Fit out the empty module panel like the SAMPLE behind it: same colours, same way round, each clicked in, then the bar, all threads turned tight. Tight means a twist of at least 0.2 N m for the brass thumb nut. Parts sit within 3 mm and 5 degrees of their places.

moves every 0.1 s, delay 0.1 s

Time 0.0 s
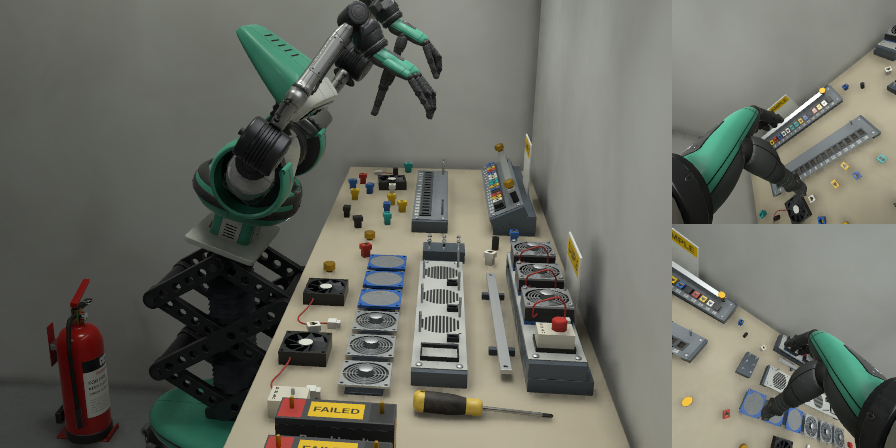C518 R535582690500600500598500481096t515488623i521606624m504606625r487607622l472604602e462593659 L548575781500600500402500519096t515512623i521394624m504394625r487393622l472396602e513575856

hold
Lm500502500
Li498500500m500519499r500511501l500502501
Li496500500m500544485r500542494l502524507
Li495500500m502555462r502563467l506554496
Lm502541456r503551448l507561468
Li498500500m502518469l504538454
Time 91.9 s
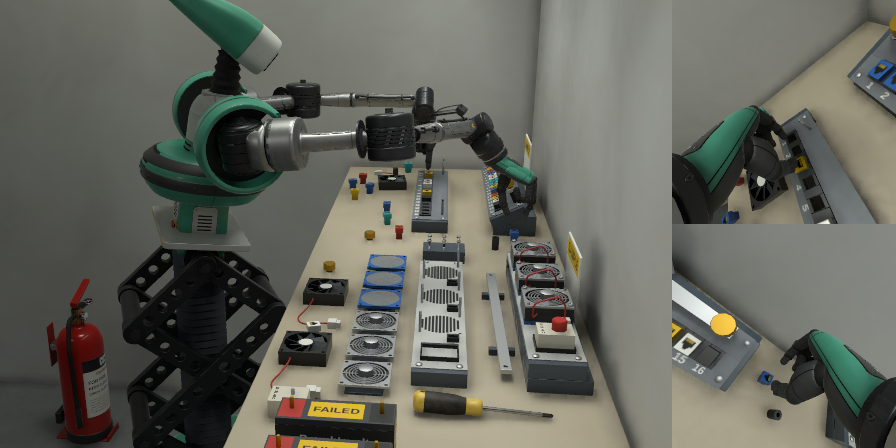C518 R603644710500600500600500492017t515524625i515569625m506544574r490540566l479539559e525586645 L566646836500600500488500401020t515478625i515429626m507456574r490460566l479461560e477596812

hold
L500503500
L499506500
L499508500
L500507500
L500508499
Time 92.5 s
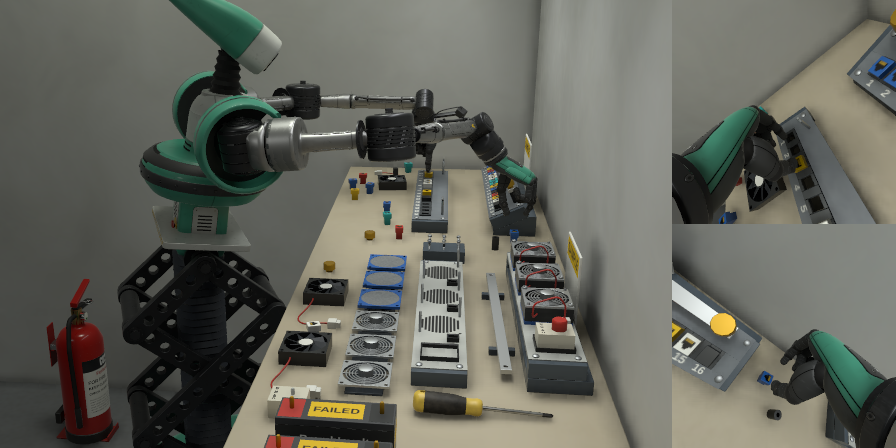C518 R603644710500600500600500492017t515524625i515569625m506544574r490540566l479539559e525586645 L566648836500600500488500401020t515478625i515429626m507456574r490460566l479461560e477597812

L500512499
L500517500t501501500
L500521501
L500521502t502503501
hold
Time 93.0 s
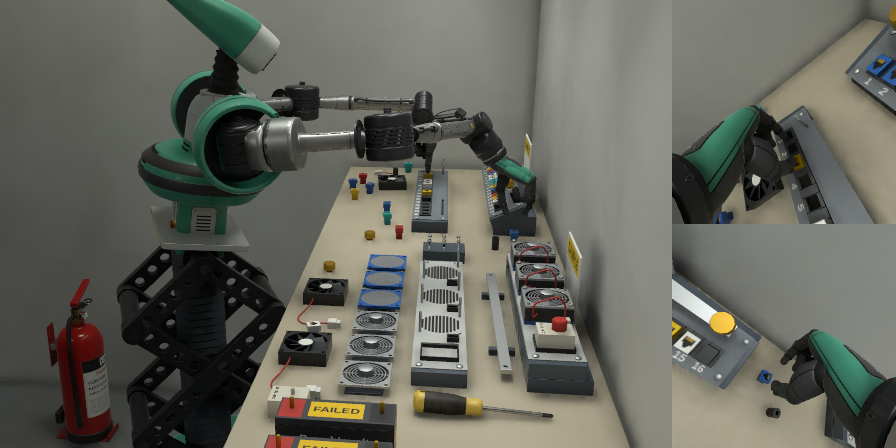C518 R602644710500600500600500492017t515524625i515569625m506544574r490540566l479539559e525586645 L566649835502600499487499401018t514475623i515429626m507456574r490460566l479461560e477598811

Lt502504502
Lt503505502
Lt503505502
Lt503506502
hold
Lt504506503
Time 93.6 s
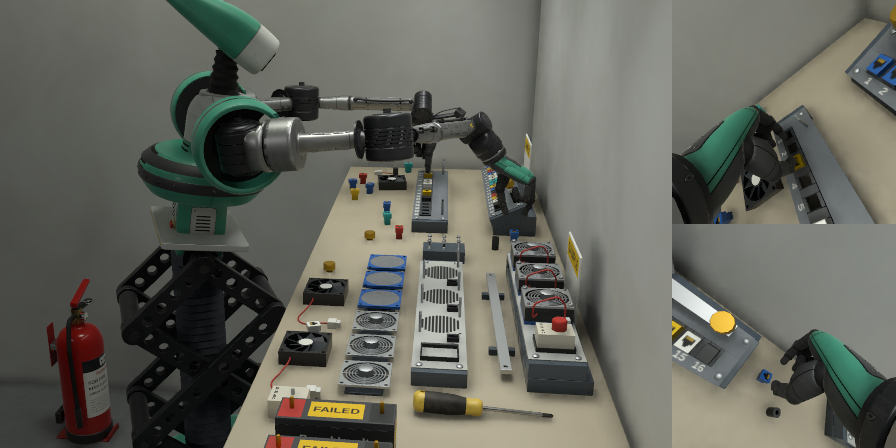C518 R602644710500600500600500492017t515524625i515569625m506544574r490540566l479539559e525586645 L566649835502600498487498401019t514476623i515429626m507456574r490460566l479461560e477598812

L500518501t502504502
L500507501t502499500i501505499r500500499
L500495499t501502501i500501500r500499500e499493501
L496488491i500499500r500499500
L490483480r500500501
L481487466
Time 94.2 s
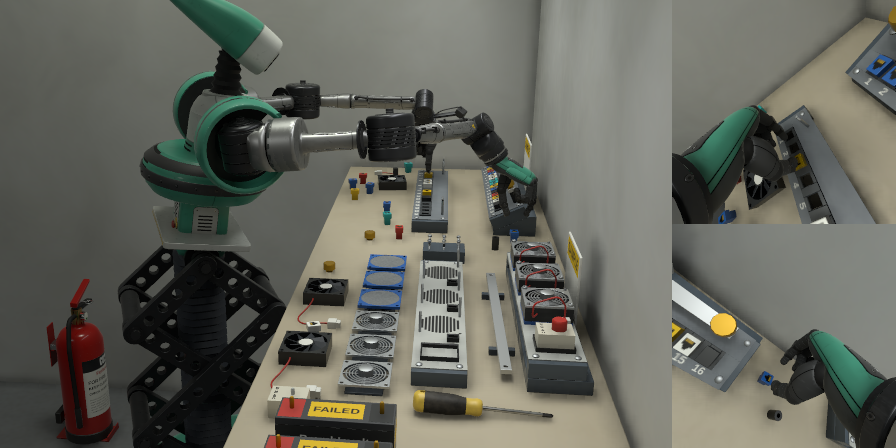C518 R603645711500600500600500492017t515524625i515569625m506544574r490540566l479539559e525586645 L566647834500600499488499401019t515477625i515430625m507456574r490459566l479461560e476596813

L476491455t500500499
L473497448
L472500445r500500499e493500506
L471501444e498500502
L471500442e501496499
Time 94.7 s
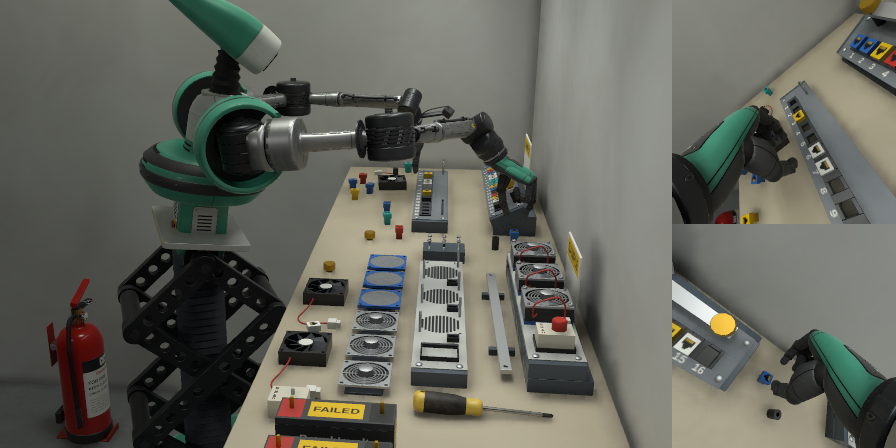C518 R603644710500600500600500492017t515524625i515569625m506544574r490540566l479539559e525586645 L552644808501600500488501401020t515478624i515429625m507456574r490460566l479461560e469595819

L471500442e506486495
L471500443e509474491
L473501447e511471488
L476500453e512472485
L482501465e510477486
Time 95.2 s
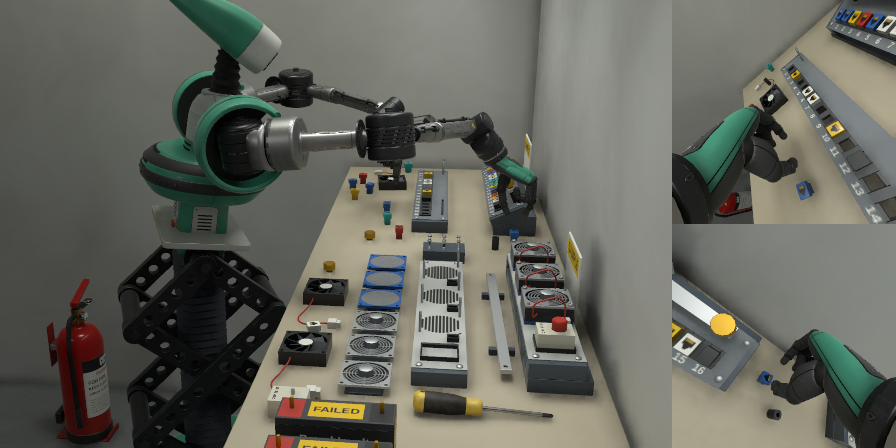C518 R603644710500600500600500492017t515524625i515569625m506544574r490540566l479539559e525586645 L536644780501600501488501401020t515478624i515429625m507456574r490460566l479461560e474584814

L488500477e507481488
L494500488e503489494
hold
hold
hold
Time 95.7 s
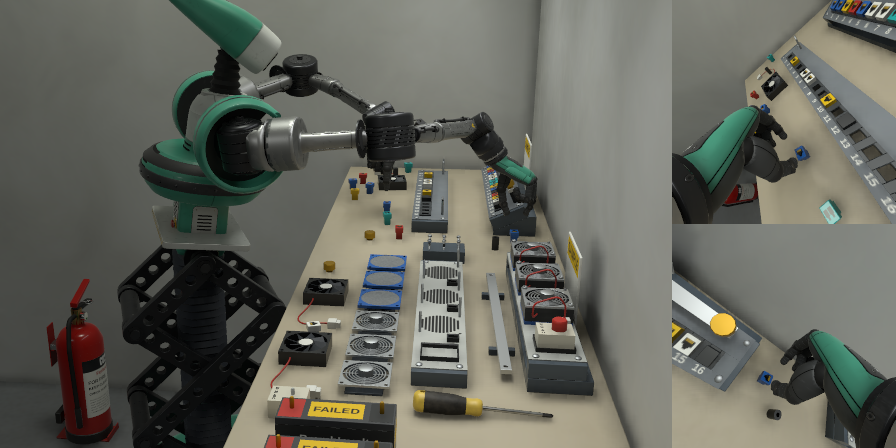C518 R603644710500600500600500492017t515524625i515569625m506544574r490540566l479539559e525586645 L532644772500600500488500401020t515478624i515429625m507456574r490460566l479461560e476579811

R500504499 L500504500
R500509499 L499510500500501500500e501497498
R500516499 L499517500e502497497
R500520500500501500500 L500520500500500500500e503501497
R500521500 L500521500e504506497
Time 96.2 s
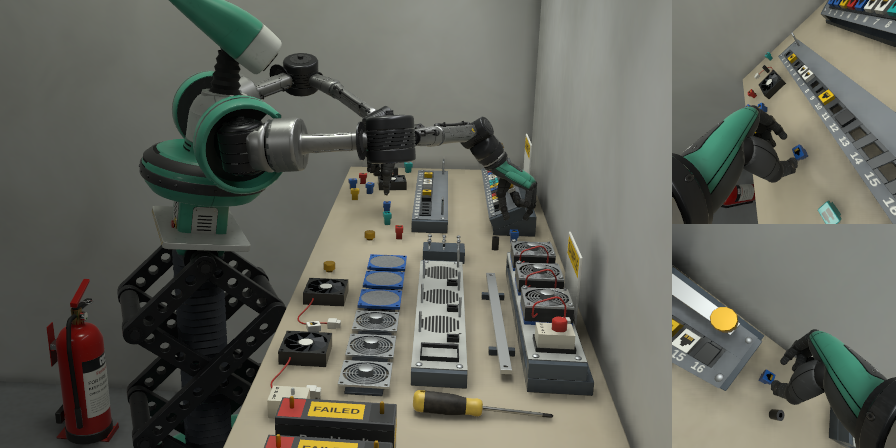C518 R603649710500600500600500492017t515524625i515569625m506544574r490540566l479539559e525588646 L532649772500600500487500401020t515478624i515429625m507456574r490460566l479461560e476579810

R500519500 L500519500
R499513500 L500513500
R499508500 L500508500
R500503500 L500503500
hold
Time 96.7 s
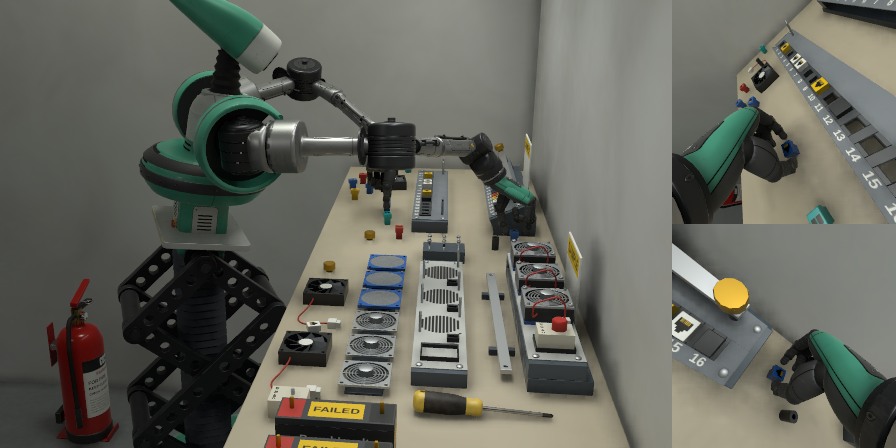C518 R603657710500600500600500491017t515524625i515569625m506544574r490540566l479539559e525591646 L532657772500600500487500401020t515478624i515429625m507456574r490460566l479461560e477582809

hold
hold
Rt500506500i500495500 Lt500496500i500505500
hold
Rt500506500i500495500 Li500505500
Rt500505500i500494500 Lt500497500i500505500
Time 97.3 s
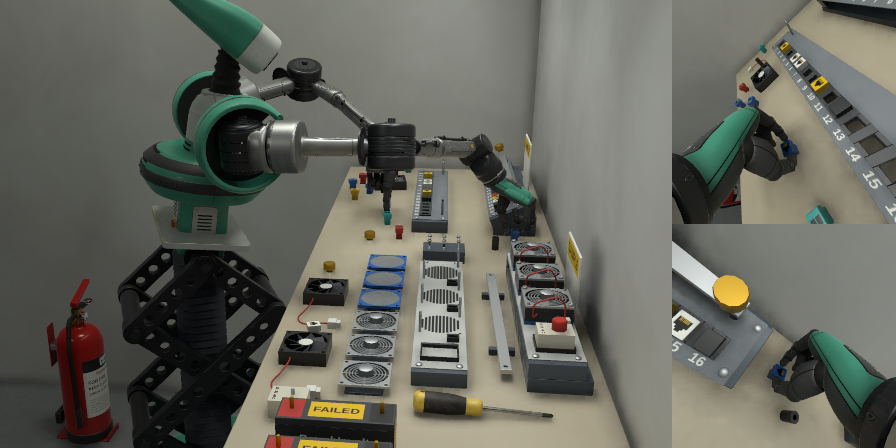C518 R603657710500600500600500491009t515530625i515565626m506543574r490540566l479539559e525591646 L532657772500600500487500401014t515474624i515433625m507456574r490460566l479461560e477582809

Rt500505500i500495500 Lt500497500i500505500
Rt500500499 Lt499497500i500505500
Rt500507498i501492498m500500499r500500499 Lt499496500i500505500
Rt501515495i502486495m500500497r500500497l500500497 Lt500495499i501507498l500500499
Rt502522492i503481492l501500497 Lt501487496i502514495m500500497r500500497l500500498
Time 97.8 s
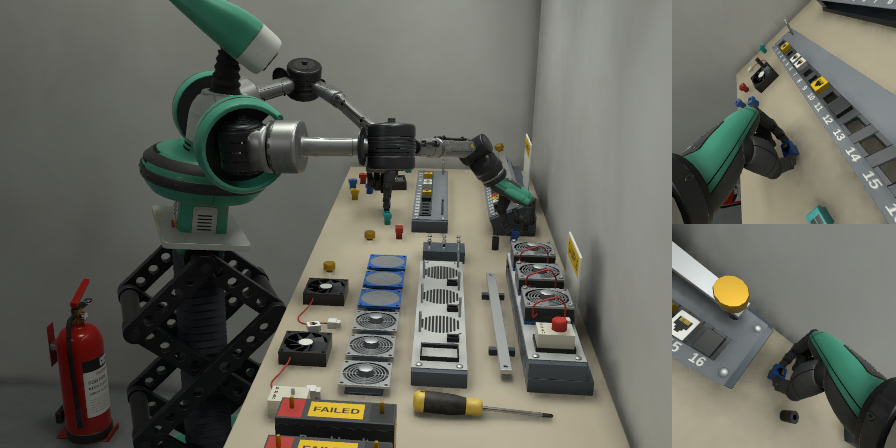C518 R603657710500600500600500491006t515531624i515561626m506544574r490540565l479539559e525591646 L532657772500600500487500401010t515472624i515437626m507456574r490460566l479461560e477582809

Rt502521493m500500497r500500497 Lt502481493i503519492l501500497
R499497500t502521493i503481493m500500497r500500497l501501498 L500498500m500500497r500500497
R499493500m500500497l500500498 L500493500t502479494i503518493m500500497r500500497l501499497
R499487499500498500500m500500497r500500497l500500498 L501486500500502500500m500500497r500500497
R496481497500494500500m500500497r500500497l500500498e498489490 L503479500500506500500m500500497r500500497l500500498
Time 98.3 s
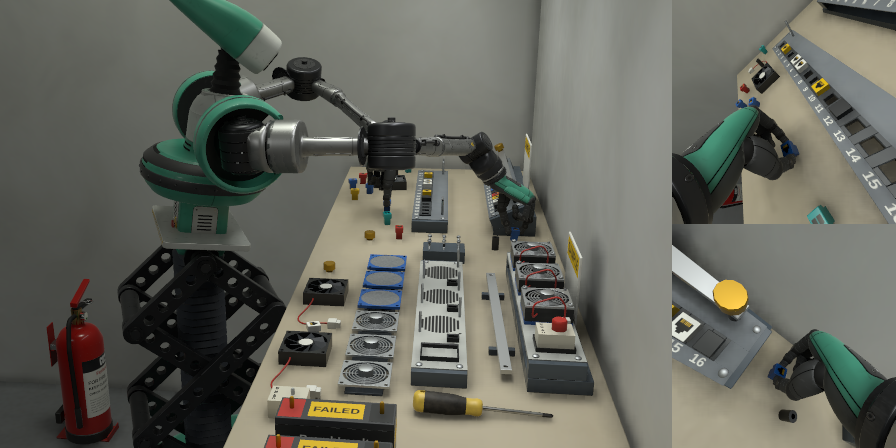C518 R603654710500600500600500492005t515533624i515561625m506544569r490540560l479539555e525590646 L532654772500600500486500401009t515471624i515439625m507456569r490460561l479460555e477580810

R491477494500488500500 L507474501500513500500m500500497r500500497l500500498
R486475490500479500500t503520493m500500497r500501498l500501498 L512473502500523500500
R481477485500470500500 L518477503500532500500m500500497r500499498l500499498e484486512
R476479482500464500500m500500497r500501498l500501498 L522483503500538500500e481491516
R475481481500462500500 L524489503500541499500m500500497r499499498e480498518
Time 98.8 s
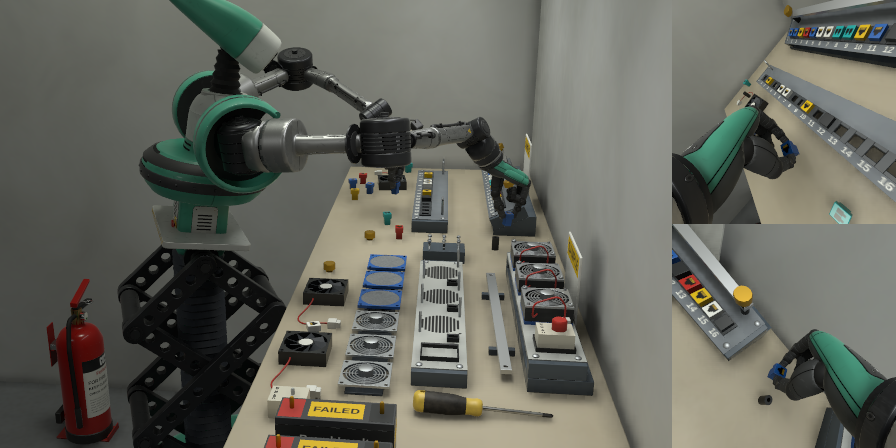C518 R595643704500600499594500533005t515533624i515561625m506544565r490541557l479541552e520586628 L540642773499600500445499417009t515471624i515439625m507456565r491459558l479460552e470574815

R476483482500463500500 L524495504500543499500e481504518
R481485486501470500500m500501499r499501499l500501499 L524498505500543499500t503480494m499499498r499499499l500499499e481504517
R487491490501479500500 L524500505500543499500e485508513
R493495494500488500500 L524502505500541499500e488509511
R497498497 L522505504500538499500r500498499l500499499
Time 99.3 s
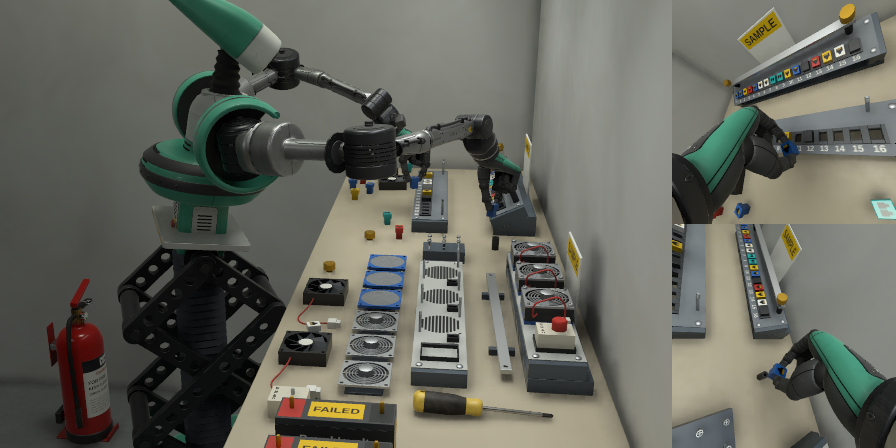C518 R586637698501600500570499571005t515533624i515561625m506545563r490542556l478542551e514587617 L551641775499600501404500472009t516471624i515439625m506455563r490459557l478459551e463576821

R499499500500498501500 L518507503499531499500
L513507502499522499500
L507506502499512500500
L503502501500505500500
hold
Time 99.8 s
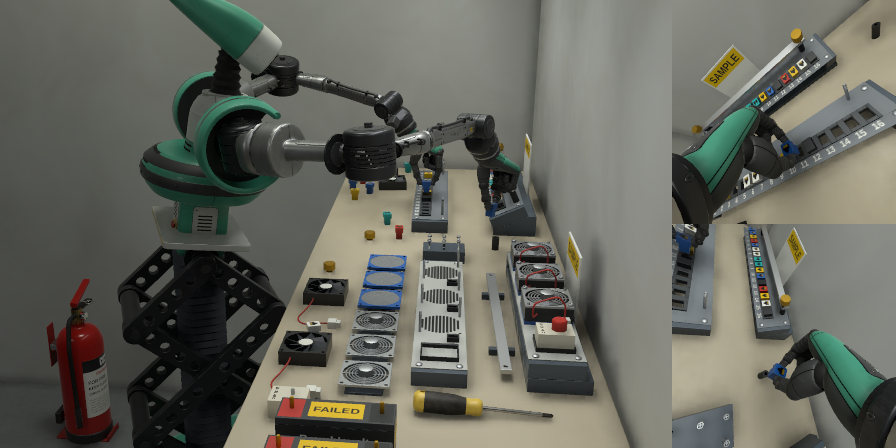C518 R586636698500600500568500573005t515533624i515561625m507545563r490542556l478542551e513587617 L558644776500600500401500513009t516471624i515439625m506455563r490457556l478458551e462581823

hold
hold
L500503500
L500506499500500501500
L500508499500500502500
L500508500
